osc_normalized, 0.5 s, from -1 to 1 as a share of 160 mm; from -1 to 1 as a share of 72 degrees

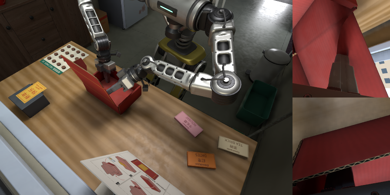R 409 -120 16, 15 17 -97, -19 97 14, 0. L 491 52 142, 75 -39 -53, 63 65 41, 0. Base. Camera 687 496 699, -41 -45 -79, -74 67 1

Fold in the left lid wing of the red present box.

[0.000, 0.000, 0.000, 0.000, 0.000, 0.000, 1.00, -0.350, -0.078, 0.054, 0.081, 0.069, -0.033, 1.00, 0.000, 0.000, 0.000]
